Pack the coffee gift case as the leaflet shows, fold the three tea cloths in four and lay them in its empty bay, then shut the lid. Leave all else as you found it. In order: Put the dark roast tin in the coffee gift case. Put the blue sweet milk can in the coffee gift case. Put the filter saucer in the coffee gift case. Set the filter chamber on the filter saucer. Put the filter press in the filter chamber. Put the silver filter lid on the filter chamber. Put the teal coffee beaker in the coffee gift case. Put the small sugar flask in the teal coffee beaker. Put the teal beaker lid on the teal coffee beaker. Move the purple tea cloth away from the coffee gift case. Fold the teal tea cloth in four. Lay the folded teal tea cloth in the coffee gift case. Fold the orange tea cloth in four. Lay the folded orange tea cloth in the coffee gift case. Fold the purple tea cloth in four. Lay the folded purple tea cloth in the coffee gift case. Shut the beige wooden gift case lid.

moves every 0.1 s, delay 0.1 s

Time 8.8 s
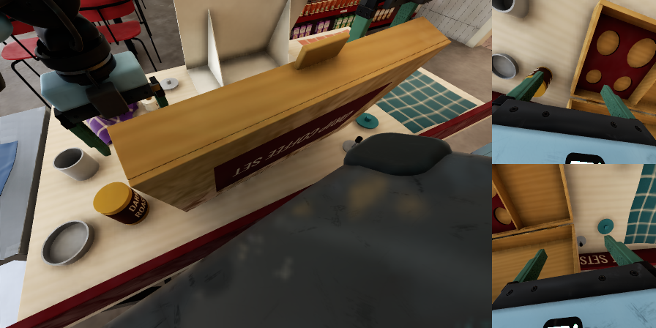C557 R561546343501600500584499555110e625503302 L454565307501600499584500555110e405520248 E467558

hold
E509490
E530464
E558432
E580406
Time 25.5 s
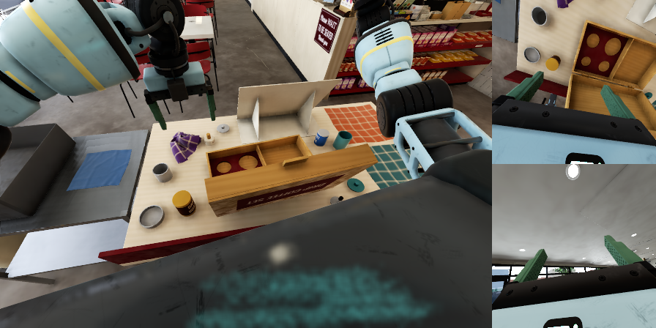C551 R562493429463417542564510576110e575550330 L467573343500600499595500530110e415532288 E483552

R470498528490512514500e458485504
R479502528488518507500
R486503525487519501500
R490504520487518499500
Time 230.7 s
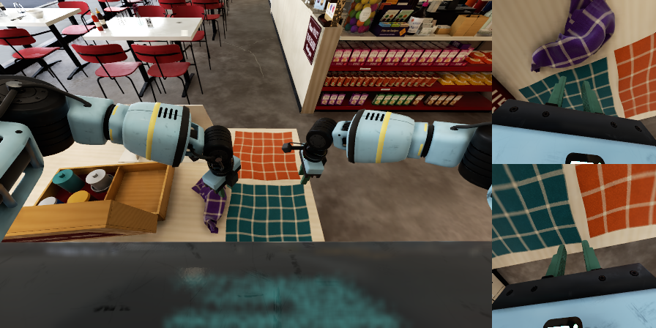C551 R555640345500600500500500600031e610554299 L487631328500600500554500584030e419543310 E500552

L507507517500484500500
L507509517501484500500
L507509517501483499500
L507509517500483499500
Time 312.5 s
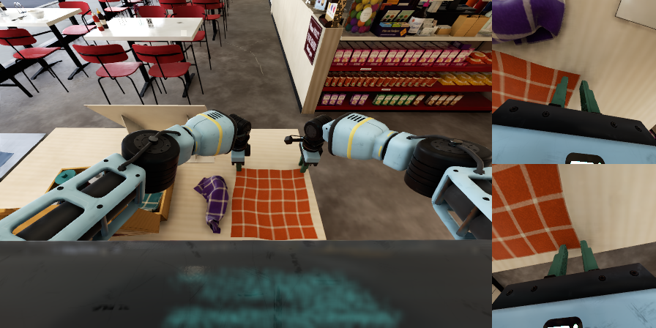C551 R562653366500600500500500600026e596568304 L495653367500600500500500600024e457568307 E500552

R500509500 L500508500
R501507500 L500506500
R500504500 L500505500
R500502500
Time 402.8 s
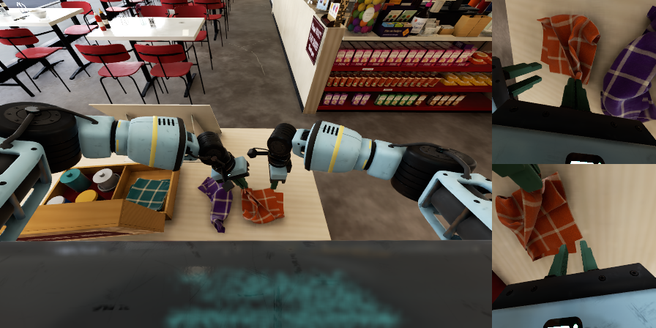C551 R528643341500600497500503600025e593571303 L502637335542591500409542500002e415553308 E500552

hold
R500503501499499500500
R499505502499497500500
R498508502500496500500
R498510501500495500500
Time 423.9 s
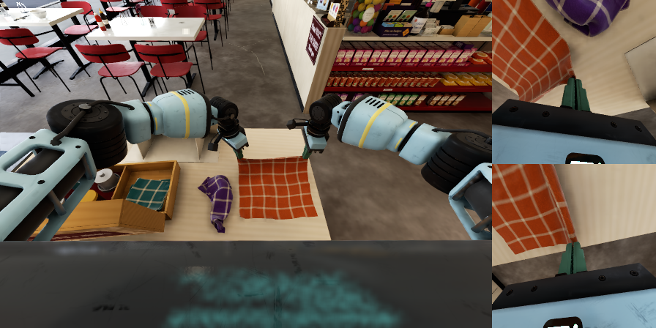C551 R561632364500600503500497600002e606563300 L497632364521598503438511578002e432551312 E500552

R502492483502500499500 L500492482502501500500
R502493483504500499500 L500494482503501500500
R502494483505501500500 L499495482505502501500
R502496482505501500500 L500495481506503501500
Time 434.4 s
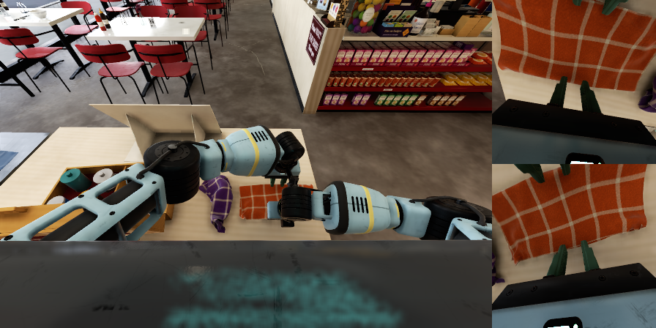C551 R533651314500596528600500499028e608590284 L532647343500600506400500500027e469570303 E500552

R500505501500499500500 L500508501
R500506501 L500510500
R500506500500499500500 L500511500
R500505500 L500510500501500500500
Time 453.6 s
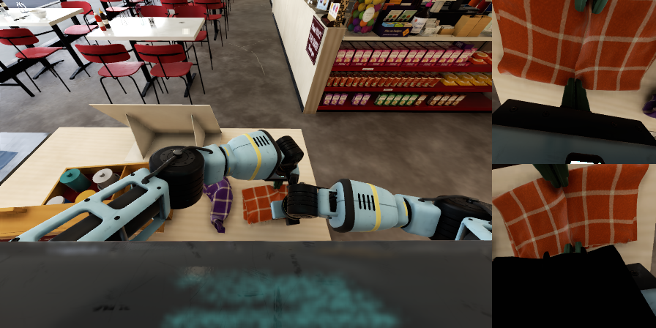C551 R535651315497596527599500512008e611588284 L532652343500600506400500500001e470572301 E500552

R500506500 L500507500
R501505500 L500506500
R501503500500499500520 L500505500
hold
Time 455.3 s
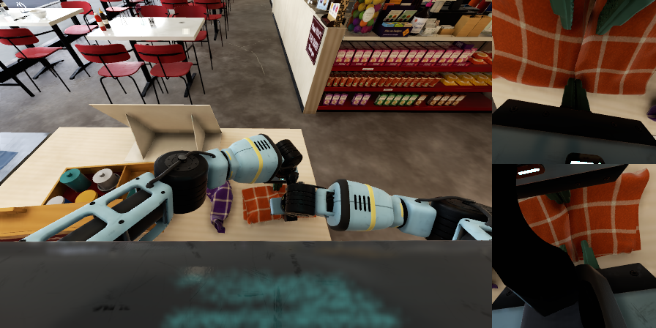C551 R534652321497594534600500509028e610589284 L532654343500600506400500500001e472574300 E500552

hold
hold
R500500498
R500500496
R501500494
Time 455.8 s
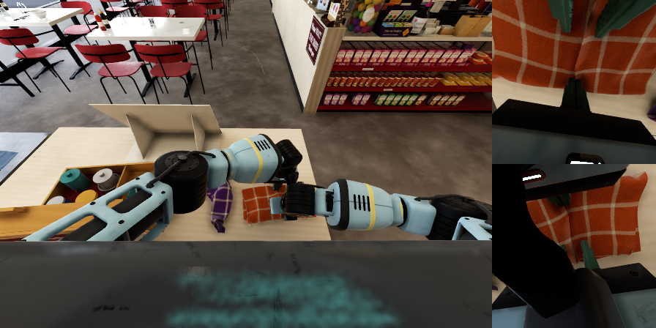C551 R534652321497594534600500509028e610588284 L532655343500600506400500500001e472574300 E500552

R501500492500500500497
R501500490
R500500490500500500496
R500500490
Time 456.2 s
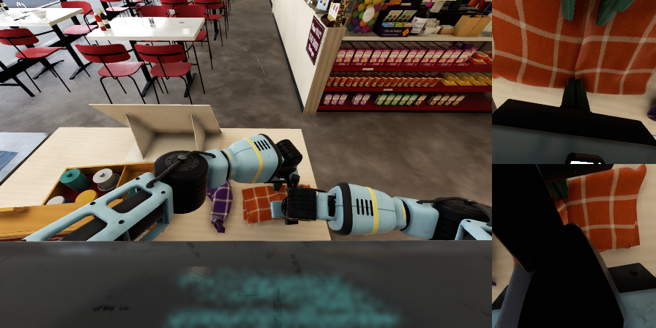C551 R535652317497594534600500509022e611589283 L532655343500600506400500500001e472574300 E500552

R501501491
R501504494
R501506496
R500506498
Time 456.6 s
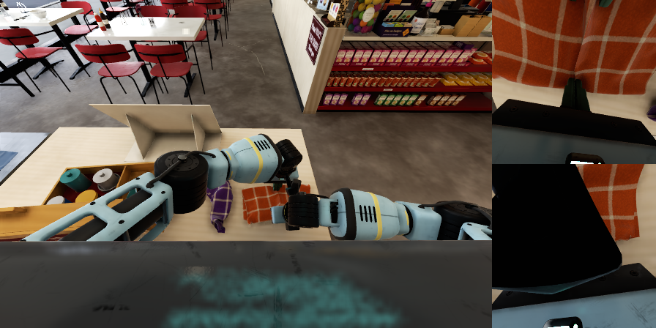C551 R535653314497594534600500509022e612590281 L532654343500600506400500500001e472574300 E500552

R500504500500500500497
R500502500
R500501500
hold
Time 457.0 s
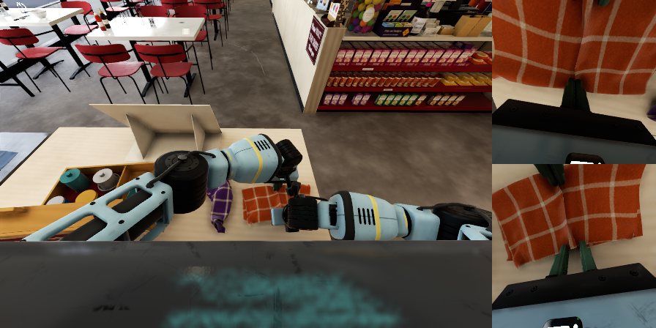C551 R535654314497594534600500509022e612591281 L532655343500600506400500500001e472574300 E500552

hold
hold
hold
R500501500500500500495
R500501500500500500490
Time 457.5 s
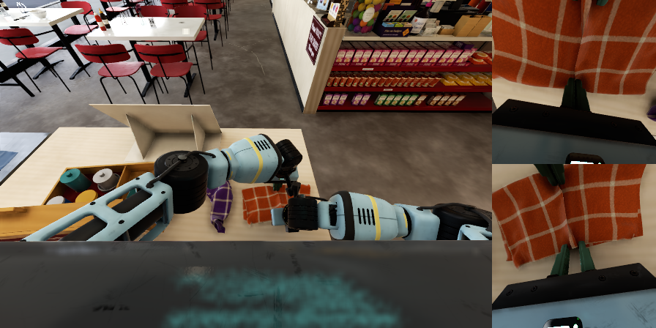C551 R535654314497594534600500509014e611591281 L532655343500600506400500500001e472574300 E500552

hold
hold
hold
R500500500500500500497
hold
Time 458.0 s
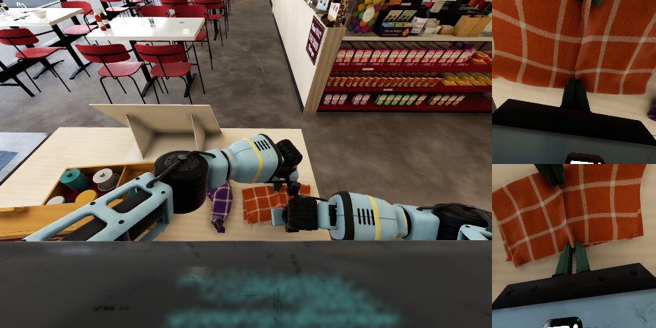C551 R535655314497594534600500509003e611591281 L532655343500600506400500500001e472574300 E500552

hold
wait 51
R500499500 L500499500
R500498500499500500500 L499498500
R500496500 L499496500
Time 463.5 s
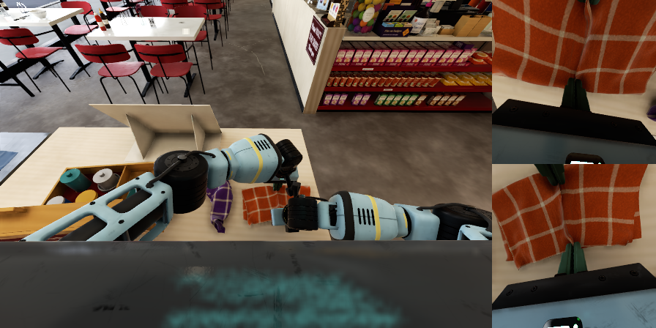C551 R535654313497594534600500509003e611591281 L532654343500600506400500500001e471573300 E500552

R499495500 L499495500
R499493500 L499493500
R499492500499500500500 L500492500499500500500
R499491500 L500491500
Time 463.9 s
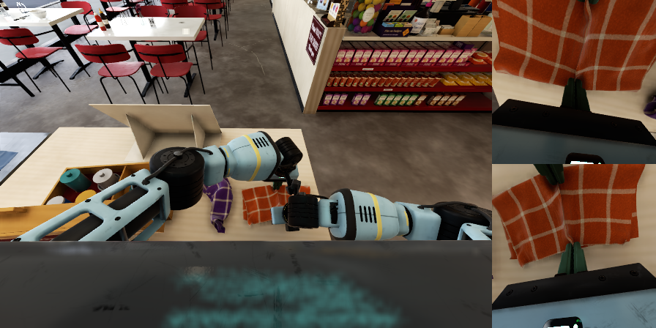C551 R535651313497594533600500509003e612590282 L532651343500600506400500500001e470572302 E500552

R499490500499500500500 L499490500e495499502
R500489500 L499489500499500500500e494498503
R499489499499500500500 L499490500e496496503
R499490499 L499491500
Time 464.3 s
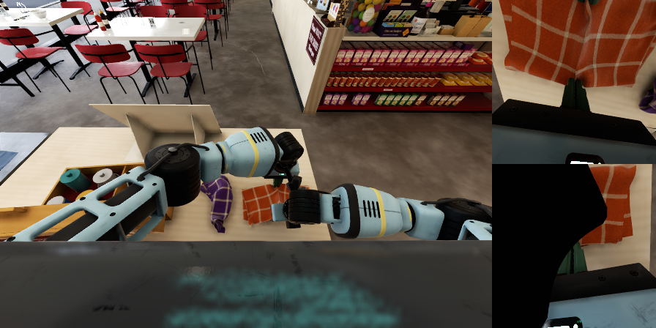C551 R534647313497595531600500509003e612588283 L532647343500600504400500500001e468571303 E500552

R499491501499500500500 L500491500
R499494500 L500493499499500500500
R499494500 L499494500
R500495500 L499496501
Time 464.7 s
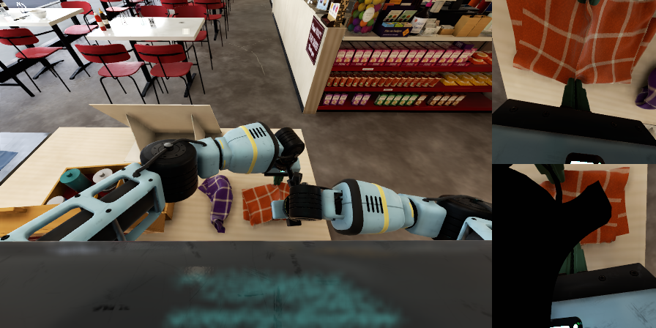C551 R534643313497595531600500509003e612587284 L531643343500600504400500500001e467569304 E500552

R500497500 L500497500
hold
hold
hold
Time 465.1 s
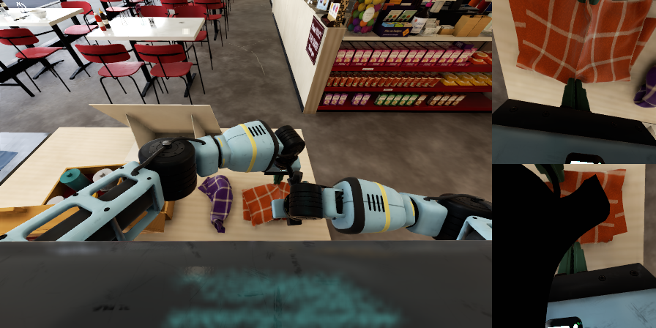C551 R534643313497595531600500509003e612587284 L531642343500600504400500500001e466568304 E500552

hold
R500501499499500500500 L500502500
L500504500
R500502500 L500506499
R501503500 L500507499501500500500
R501504499499500500500 L501509499
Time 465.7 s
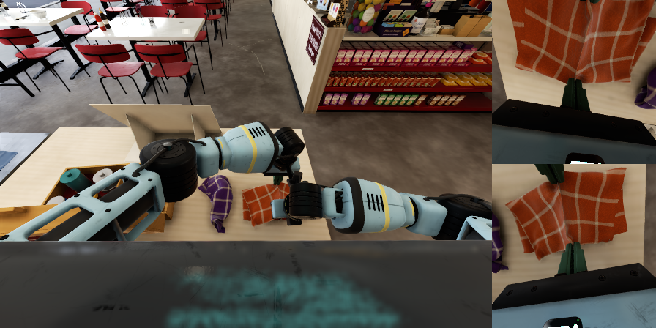C551 R534643313497595530600500509003e612587284 L531644342500600504400500500001e467570304 E500552

R501504499e500498501 L501511499501500500500
R501504499 L501512498
R501504500499500500500 L501512498501500499500
R500504500 L501512499
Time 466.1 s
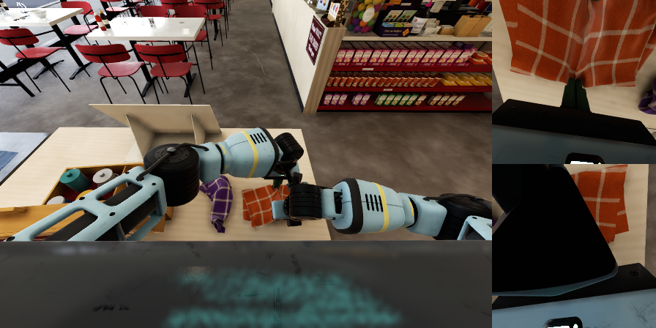C551 R534645313497596529600500509003e612587284 L532649342500600505400500500001e468572302 E500552

R500504499499500500500 L500511499501500500500
R501504499 L500510498
R501503499 L500509499501500500500
R500502499 L500507500
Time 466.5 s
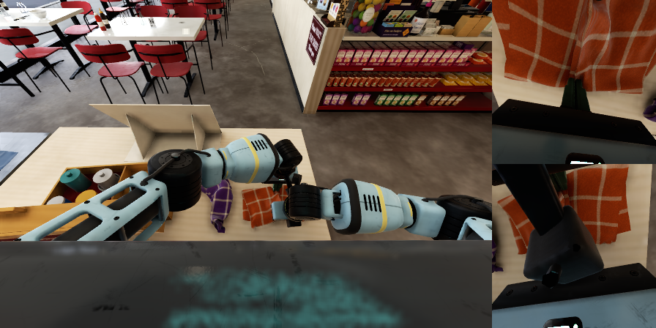C551 R535647313497596528600500509003e612587284 L532654341501600506400500500001e469574301 E500552

R500501500499500500500 L500506500
hold
R500500500
hold
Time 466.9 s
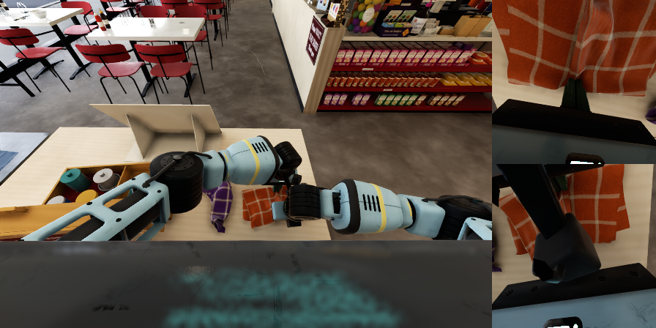C551 R535647313497596527600500509003e612588284 L532655341501600507400501500001e469575301 E500552

hold
R500500501 L499504501
R500500502 L499504502
R500499504 L499503503501499501500
R500499505501500500500 L499503504
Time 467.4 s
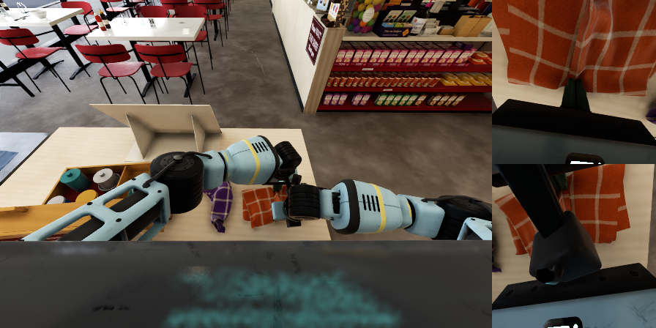C551 R535647313497596527600500509003e612587284 L532655342500600507400500500001e470575301 E500552

R500500505 L499504505
R500500504 L499503505
R499499503 L498503504
R499500503
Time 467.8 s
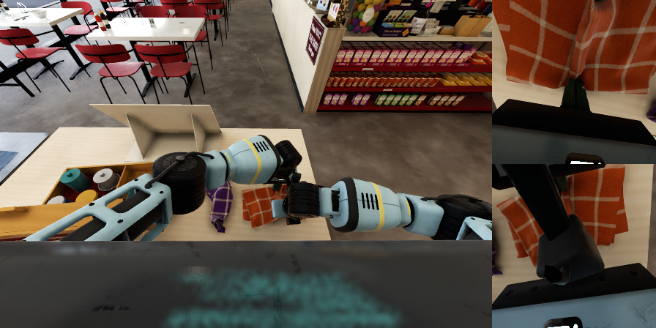C551 R534647315497596528600500509003e611587284 L532655343500600507400500500001e471575300 E500552

hold
hold
hold
R500500500500500499525 L499503502500500501526
hold
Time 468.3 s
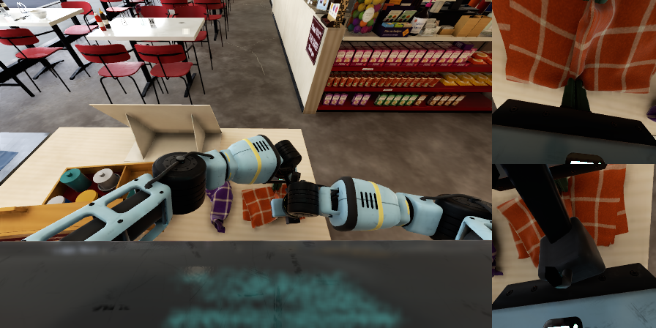C551 R534647315498596528600500509003e611587285 L532655343500600507400500500001e471574300 E500552

R500500500500500500500
hold
hold
hold
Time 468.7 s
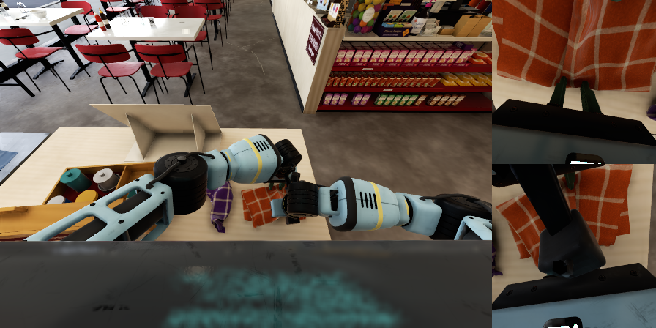C551 R534647315498596528600500509028e611587284 L532655344500600507400500500027e471574300 E500552

R501497500 L500500499
R501494499500499500500 L499496499
R501491499499498500500 L499492499
R501489498499498500500 L499487499500501500500
R501486497499497500500 L499484498
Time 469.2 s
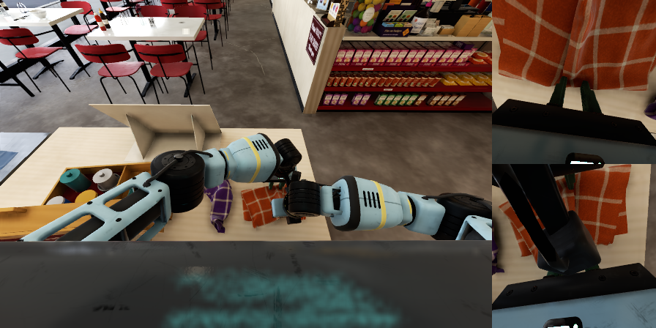C551 R535644314497596527599500510028e612586285 L531652343499600507400499500027e469573302 E500552

R502484496499497500500 L498482498499502500500
R504482496498497500500 L497479497
R505482496498495500500 L495478496500503500500
R507486496497490499500e510485502 L492482494499508500500
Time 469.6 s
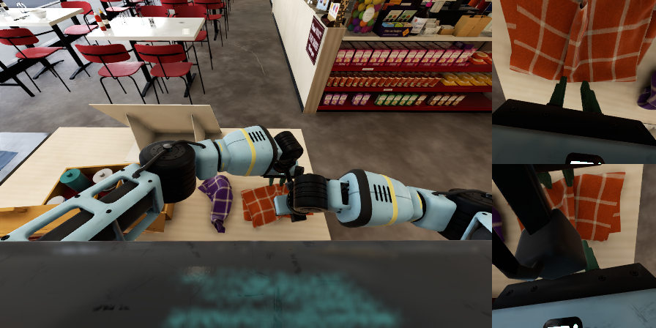C551 R536637313496597525599500515028e614582285 L530644342500600507400500503027e463568305 E500552

R511491497497486498500 L489487491498513500500
R514495498497484498500 L486491490498515501500
R515498498496483498500 L485493489498516501500
R516499499496482498500 L484494488498517501500
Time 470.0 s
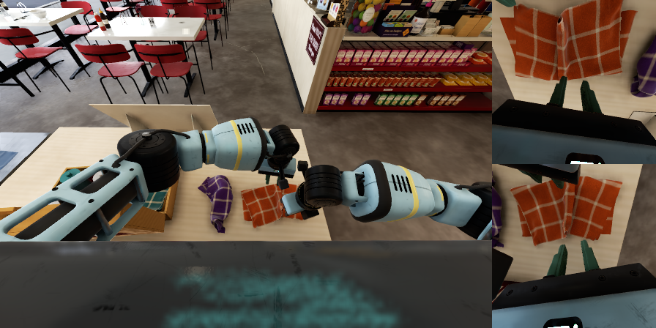C551 R541633312494598519593499536028e620576284 L525638338500600505402499522027e454565308 E500552

R517499499496482498500 L483494488498517501500
R516499499496483498500 L484494488498516501500
R516499499497483498500 L484494488498516501500
R516499499497482498500 L484494488498517501500
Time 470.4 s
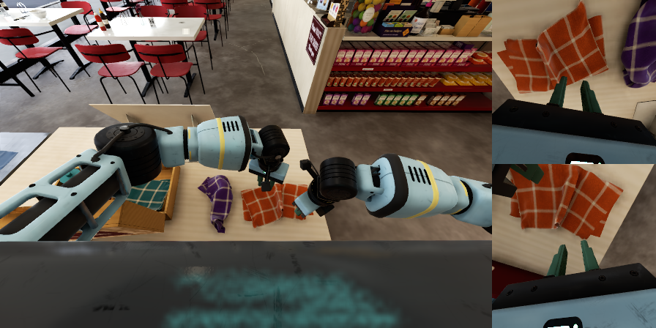C551 R548633311493599512580499560028e626571280 L518635333500600503411499546027e445563310 E500552

R515500500497482498500 L485495488498517501500
R511502501497483498500 L488499486498517501500
R509504501498483498500e502493501 L490502485499517500500
R506505502499482498500 L492504485499517500500
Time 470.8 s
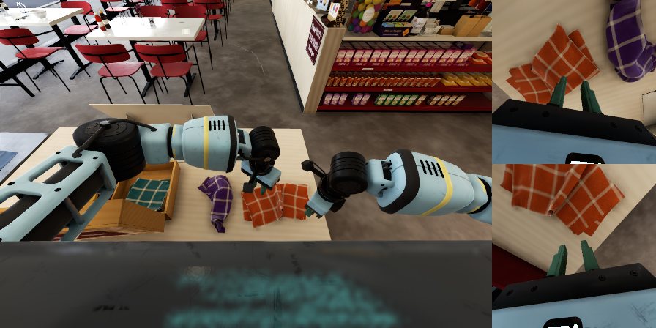C551 R554633311493600506562500579028e628568279 L512633327500600500426500568027e438562310 E500552

R505506503499482498500 L495505484499517501500
R503506503499482498500 L496506483500518500500
R503506503499482498500 L496507483500518500500
R503507503499483498500 L495508484500517500500
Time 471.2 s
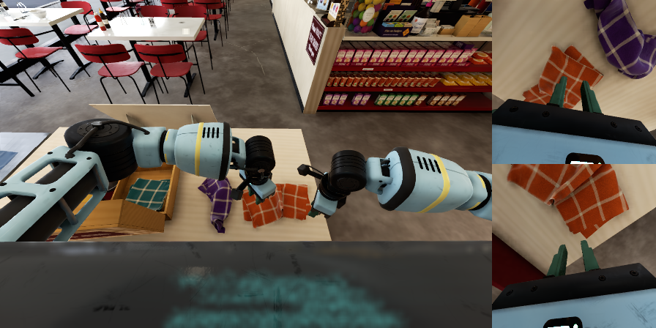C551 R556635312495600502538499593028e628567280 L509636320500600500447500585027e435563310 E500552

R503507503500483498500 L496507485500517500500
R503506503500485498500 L496506486500515500500
R503504503499487498500 L497505487500513501500
R502504502499489498500 L498504489500511500500
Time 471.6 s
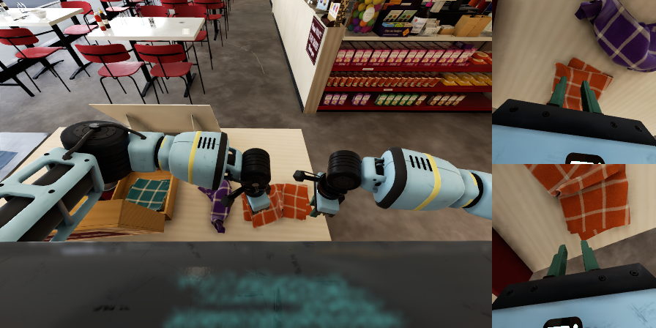C551 R557638314498600501514500599028e627567281 L507638313500600500469500595027e433563310 E500552

R501504502500491499500 L498503491499509500500
R501503502500493499500 L498503494499507500500
R501501501500495499500 L499502496500505500500
hold
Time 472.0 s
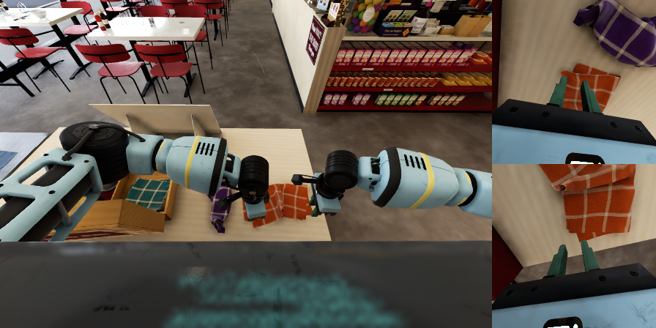C551 R558640314500600500500500600028e626567282 L507640310500600500482500598027e433564310 E500552

hold
L500500500
hold
R500501500
R499502500500501500500 L501502499500499500500
R498504500501502500500 L502504499500497500500
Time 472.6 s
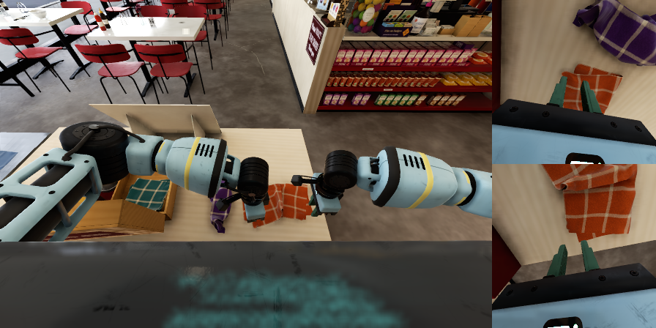C551 R558640314500600500501500600028e626567282 L507640310500600500482500598027e433564310 E500552

R497507500501502501500 L504506498501495500500
R495509499502503501500 L505508497501494500500
R494511499502504500500 L506511496501492500500
R493512499502505500500 L507513496502490500500
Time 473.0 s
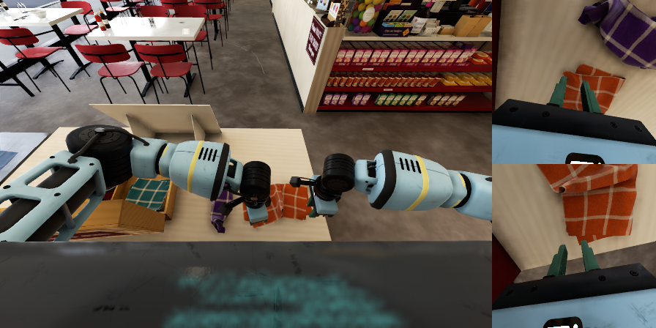C551 R556643314500600502504498600028e625570282 L509643309500600501474499597027e435567309 E500552

R493513499503506500500 L507514495502489500500
R494514499503505500500 L506514496501490499500
R496515500502503500500e495505502 L504514497501494499500
R498515500 L502514499
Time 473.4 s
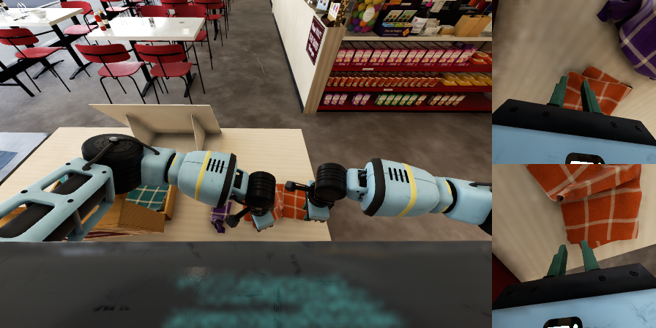C551 R554649314500600506512494599028e622573283 L511649307500600503460497592027e438571308 E500552

R499513500 L501513499500500500500
R500512499 L500511500
R500508500 L500508500
R500505500 L500506500
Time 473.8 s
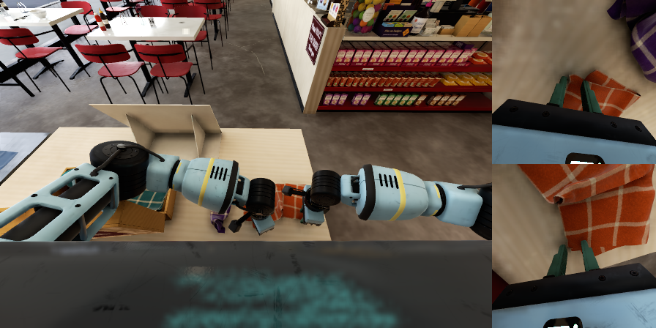C551 R553655314500600506512494599028e621576283 L512655307500600503460497591027e439574307 E500552

R500503500
hold
hold
R500501500500500500493 L500502500500500500493
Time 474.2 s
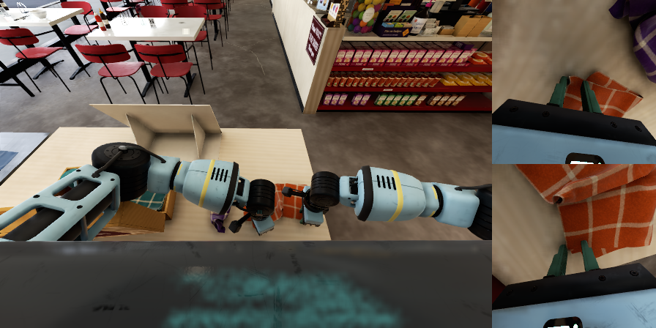C551 R553655314500600506512494599028e621576283 L512655307500600503460497591027e439574307 E500552

hold
hold
hold
R500501501500500500492 L500502500500500500492
